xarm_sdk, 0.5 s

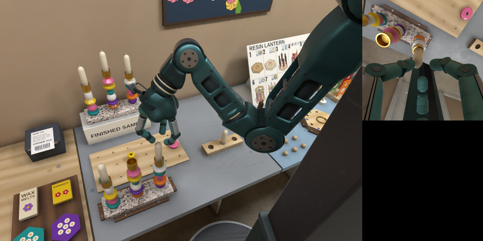R 156 327 262, 1 0 -100, 30 -95 1, 28, tips 0 -23 151, 19 11 152, -19 11 152. Base. Camera -283 315 730, 73 -7 -68, -7 -100 3
arm.set_servo_cartesian([156.2, 326.8, 262.3, 179.6, -0.3, 17.6])
arm.set_gripper_position(163)
arm.move_thumb(0.0, -22.9, 151.5)
arm.move_index(19.3, 11.1, 151.6)
arm.move_middle(-19.3, 11.2, 151.6)
base.move(0.0, 0.0, 0.0)

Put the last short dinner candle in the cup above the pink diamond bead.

arm.set_servo_cartesian([217.9, 241.1, 234.0, 179.6, -0.1, 11.0])
arm.set_gripper_position(185)
arm.move_thumb(0.0, -24.2, 152.4)
arm.move_index(20.6, 12.6, 152.5)
arm.move_middle(-21.2, 12.4, 152.1)
base.move(0.0, -0.1, 0.0)
